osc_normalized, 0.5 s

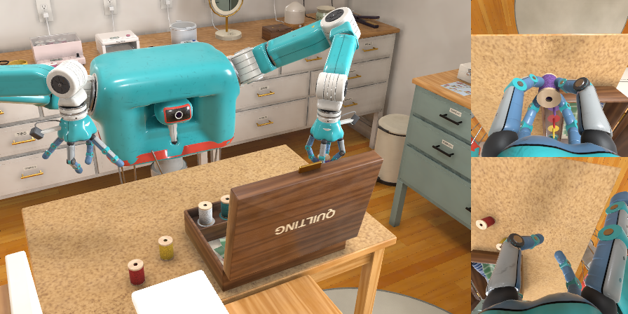R 364 -296 199, 2 0 -100, -82 57 -1, 29, tips 0 -21 123, 96 0 108, 0 21 123, -96 0 109. L 462 317 122, 1 0 -100, 67 74 0, 28, tips 0 19 123, 20 0 123, 0 -22 123, -21 0 123. Base. Camera 1425 -346 794, -80 33 -50, 39 92 0

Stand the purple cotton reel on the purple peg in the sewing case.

[0.000, 0.000, 0.000, 0.000, 0.000, 0.000, 0.54, 0.000, 0.000, 0.000, 0.000, 0.000, 0.000, 0.000, 0.000, 0.000, 0.000, 0.000, 0.000, 0.117, -0.637, 0.088, 0.005, 0.007, 0.000, 0.79, 0.000, 0.000, 0.000, 0.000, 0.000, 0.000, 0.000, 0.000, 0.000, 0.000, 0.000, 0.000, 0.000, 0.000, 0.000]
